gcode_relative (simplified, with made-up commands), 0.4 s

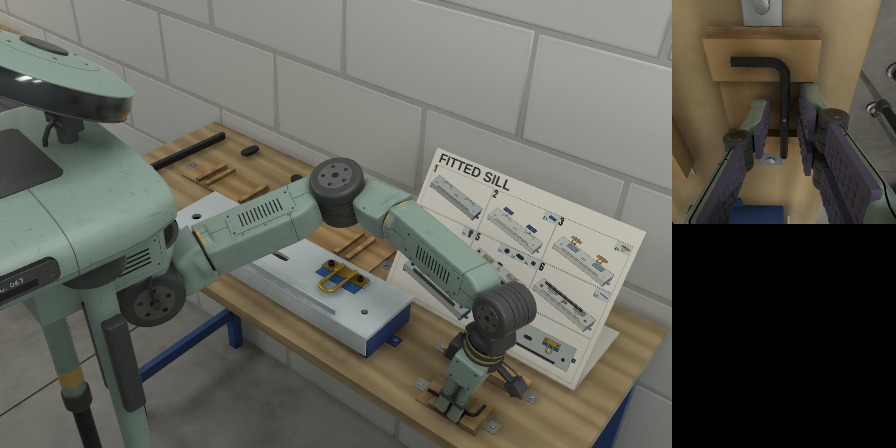R 536 -429 27, -3 22 -97, -99 -14 0, 22. Base. Camera -156 -898 976, 54 60 -59, 75 -67 1

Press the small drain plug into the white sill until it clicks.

G91 G1 X0.4 Y0.4 Z20.7 A0.0 B0.0 C0.0 S22.0
